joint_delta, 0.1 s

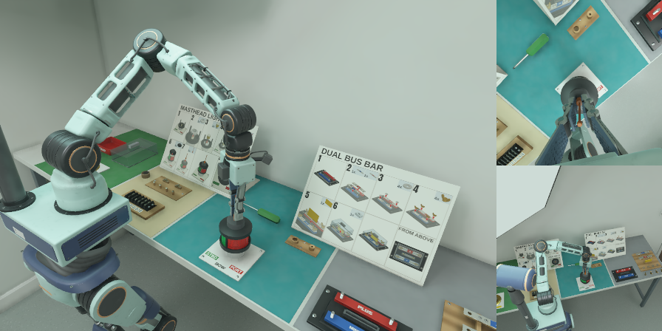R joints 4 49 -80 113 54 67 106, 240 -381 160, 1 -1 -100, -52 -85 0, 12. Torso joints 400. Base. Camera -367 -750 712, 76 42 -49, 51 -86 4

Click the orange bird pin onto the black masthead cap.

R498498498499495503503494 B500500500
